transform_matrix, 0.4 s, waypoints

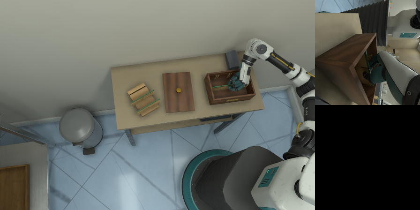R 392 -356 906, 41 53 -74, -80 60 -1, 7, tips 16 38 124, 20 61 125, 4 60 123, -10 40 66, -21 39 60. Base. Camera 437 275 2083, 16 -26 -95, -81 -59 3
matrix: -0.436 -0.802 0.408 0.392 -0.601 0.597 0.532 -0.356 -0.670 -0.013 -0.742 0.906; gripper: 0.007; thumb: 0.016 0.038 0.124; index: 0.020 0.061 0.125; middle: 0.004 0.060 0.123; ring: -0.010 0.040 0.066; little: -0.021 0.039 0.060
base: 0.000 0.000 0.000

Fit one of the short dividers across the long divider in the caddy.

matrix: -0.441 -0.797 0.413 0.393 -0.589 0.604 0.536 -0.355 -0.677 -0.007 -0.736 0.918; gripper: 0.016; thumb: 0.016 0.031 0.125; index: 0.023 0.063 0.125; middle: 0.006 0.062 0.125; ring: -0.010 0.041 0.066
